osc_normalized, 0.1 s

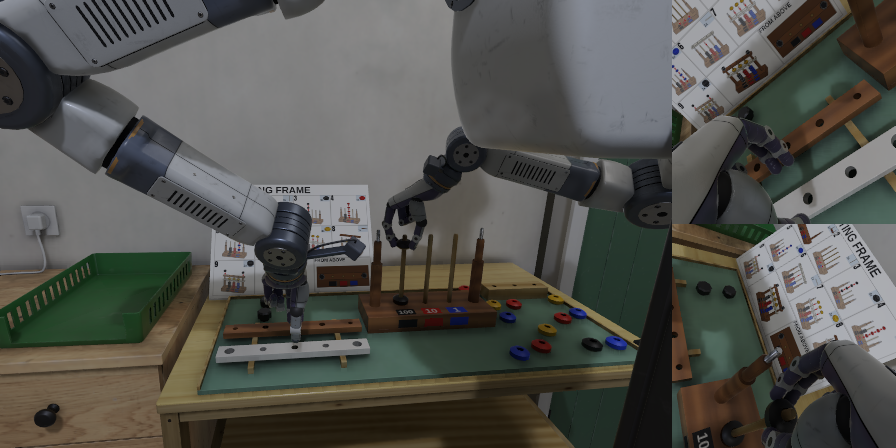R 449 60 189, 0 0 -100, 71 71 0, 25, tips 15 26 124, 24 64 125, 6 68 126, -10 43 56, -22 42 51. L 328 287 77, 0 0 -100, -100 0 0, 46, tips 15 -16 124, 24 -77 125, 7 -77 125, -10 -40 66, -22 -39 60. Base. Camera -254 295 411, 96 -13 -25, -13 -99 2

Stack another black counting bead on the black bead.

[0.001, -0.001, -0.069, 0.000, 0.000, 0.000, 0.78, 0.001, -0.013, 0.003, 0.001, 0.007, 0.002, 0.000, 0.014, 0.007, 0.000, 0.000, 0.000, 0.000, 0.000, 0.000, 0.000, 0.000, 0.000, 0.000, 0.000, 0.000, 0.04, 0.000, 0.000, 0.000, 0.000, 0.000, 0.000, 0.000, 0.000, 0.000, 0.000, 0.000, 0.000, 0.000, 0.000, 0.000, 0.000, 0.000, 0.000]
